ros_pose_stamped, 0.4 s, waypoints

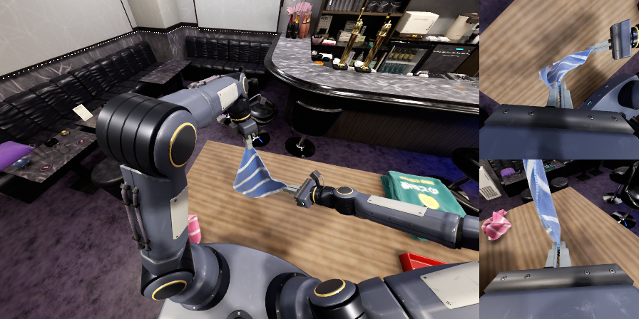R 431 -88 226, 37 73 -58, 89 -46 -1, 3. L 475 92 394, -2 -25 -97, -74 -65 18, 3. Base. Camera 48 18 823, 63 16 -76, 25 -97 0
right_pose: {position: {x: 0.4306, y: -0.0882, z: 0.2261}, orientation: {x: -0.761, y: -0.459, z: -0.389, w: 0.243}}
right_gripper: {position: 0.0028}
left_pose: {position: {x: 0.4752, y: 0.0916, z: 0.3936}, orientation: {x: 0.907, y: -0.403, z: 0.041, w: 0.118}}
left_gripper: {position: 0.0026}
base: {forward: 0.0000, left: 0.0000, turn_left: 0.000}

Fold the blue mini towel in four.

right_pose: {position: {x: 0.4123, y: -0.1063, z: 0.2450}, orientation: {x: -0.783, y: -0.485, z: -0.323, w: 0.216}}
right_gripper: {position: 0.0001}
left_pose: {position: {x: 0.4787, y: 0.0995, z: 0.3704}, orientation: {x: 0.838, y: -0.525, z: 0.049, w: 0.142}}
left_gripper: {position: 0.0012}
base: {forward: 0.0000, left: 0.0002, turn_left: 0.000}
